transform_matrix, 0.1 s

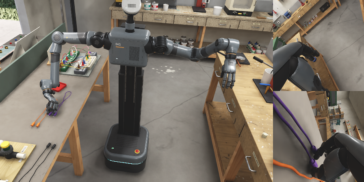R 444 -491 19, 69 -9 -72, 34 92 21, 9, tips 17 29 123, 25 64 125, 6 44 75, -13 40 67. L 332 636 358, 0 0 -100, -100 0 0, 96, tips 17 13 122, 29 -106 123, 6 -107 125, -18 -107 121. Base. Camera 1568 227 1057, -82 -8 -56, -13 99 5
right matrix: -0.639 0.340 0.690 0.444 0.388 0.917 -0.092 -0.491 -0.664 0.209 -0.718 0.019; gripper: 0.009; thumb: 0.017 0.029 0.123; index: 0.025 0.064 0.125; middle: 0.006 0.044 0.075; ring: -0.013 0.040 0.067
left matrix: 0.000 -1.000 0.000 0.332 -1.000 0.000 0.000 0.636 0.000 0.000 -1.000 0.358; gripper: 0.096; thumb: 0.017 0.013 0.122; index: 0.029 -0.106 0.123; middle: 0.006 -0.107 0.125; ring: -0.018 -0.107 0.121
base: 0.000 0.000 0.000

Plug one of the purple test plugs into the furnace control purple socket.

right matrix: -0.640 0.340 0.689 0.445 0.389 0.917 -0.092 -0.492 -0.663 0.209 -0.719 0.019; middle: 0.006 0.043 0.074; ring: -0.013 0.041 0.066
left matrix: 0.000 -1.000 0.000 0.332 -1.000 0.000 0.000 0.635 0.000 0.000 -1.000 0.358
